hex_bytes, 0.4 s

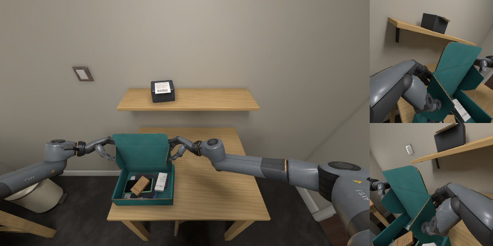R -75 539 390, -78 59 -23, -32 -6 95, 47, tips 16 15 124, 26 78 125, 6 79 125, -15 79 121. L -310 540 390, 78 59 -21, -30 5 -95, 47, tips 16 -15 124, 26 -78 125, 6 -78 125, -15 -79 121. Base. Head 0 42. Camera 1521, 0 67 74, 100 0 0

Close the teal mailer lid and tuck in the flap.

80B76383274678A6E784580080080080080080080080080080080080080A8A683B8D179290B83B8107FD7FF800800800800800800800800800800800800800800
